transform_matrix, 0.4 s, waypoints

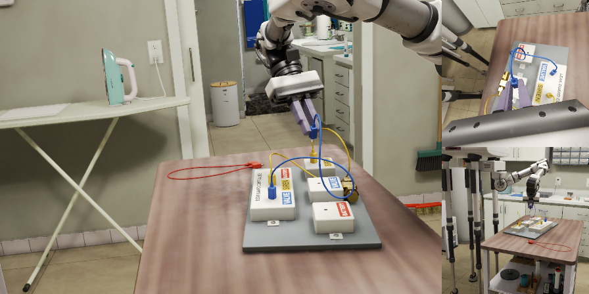R 523 -94 168, -20 59 -79, 96 28 -3, 12. Base. Camera 762 861 420, -5 -96 -27, -99 8 -9
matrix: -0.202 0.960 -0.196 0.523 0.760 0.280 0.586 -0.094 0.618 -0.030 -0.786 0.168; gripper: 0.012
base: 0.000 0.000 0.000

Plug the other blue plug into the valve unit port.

matrix: -0.192 0.954 -0.231 0.516 0.604 0.301 0.738 -0.094 0.774 0.003 -0.634 0.105; gripper: 0.000
